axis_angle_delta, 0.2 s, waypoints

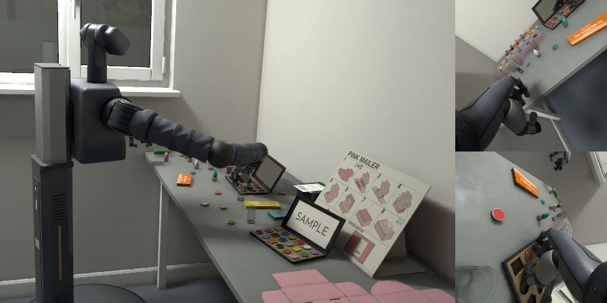R 602 -178 10, 30 9 -95, -19 98 3, 19, tips 16 23 106, 17 71 108, 6 43 74, -10 40 65, -22 39 59. L 383 323 80, 4 2 -100, -94 34 -3, 22, tips 16 -21 106, 17 -72 108, 6 -43 74, -9 -40 66, -21 -39 59. Base. Camera -599 -1757 659, 56 79 -24, 82 -56 6

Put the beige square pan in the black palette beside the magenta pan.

right position: 0.0 0.0 0.6; gripper: 1.9; thumb: 0.0 0.0 0.0; index: 0.0 0.0 -0.1; middle: 0.0 0.0 0.0; ring: 0.0 0.0 0.1; little: 0.0 0.0 0.0
left position: 0.0 0.0 0.0; thumb: 0.0 0.0 0.0; index: 0.0 0.0 0.0; middle: 0.0 0.0 0.0; ring: 0.0 0.0 0.0; little: -0.1 0.0 -0.1
base: 0.0 0.0 0.0
